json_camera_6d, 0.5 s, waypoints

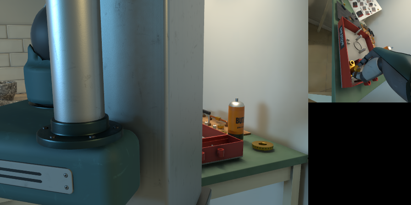R 55 127 963, 13 97 19, 33 -22 92, 9, tips 16 31 124, 15 66 125, 7 45 63. Base. Camera 383, -1 -98 -19
{"arm": {"position": [0.055, 0.127, 0.963], "rotation": [-0.936, 0.058, 0.346, 0.326, -0.221, 0.919], "gripper": 0.009, "thumb": [0.016, 0.031, 0.124], "index": [0.015, 0.066, 0.125], "middle": [0.007, 0.045, 0.063]}, "base": [0.000, 0.000, 0.000]}

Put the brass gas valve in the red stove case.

{"arm": {"position": [0.055, 0.136, 0.964], "rotation": [-0.937, 0.056, 0.345, 0.326, -0.222, 0.919], "gripper": 0.000, "thumb": [0.017, 0.048, 0.119], "index": [0.018, 0.048, 0.119], "middle": [0.007, 0.045, 0.063]}, "base": [0.000, 0.000, 0.000]}
